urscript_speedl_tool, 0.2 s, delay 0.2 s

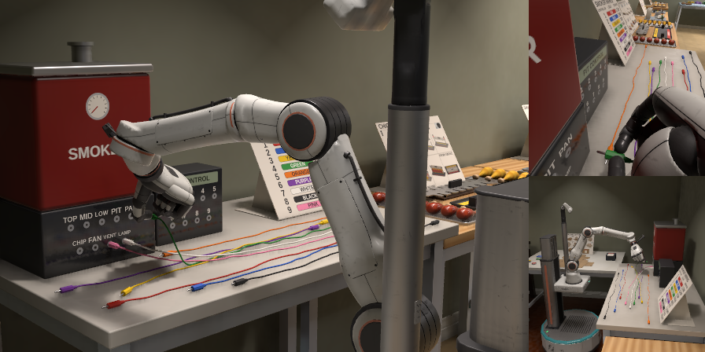R -260 413 1657, -36 85 39, 74 0 68, 0, tips 25 56 154, 26 83 155, 9 64 89, -15 61 79, -31 60 72. Base. Camera 522, 0 18 98, 100 0 0

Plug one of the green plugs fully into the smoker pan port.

speedl(in_tool([0.004, 0.000, 0.007, 0.00, 0.00, 0.00]), a=5)
rq_move(255)
set_thumb([0.000, 0.000, 0.000])
set_index([0.000, 0.000, 0.000])
set_middle([0.000, 0.000, 0.000])
set_ring([0.000, 0.000, 0.000])
set_little([0.000, 0.000, 0.000])
set_base([0.000, 0.000, 0.00])
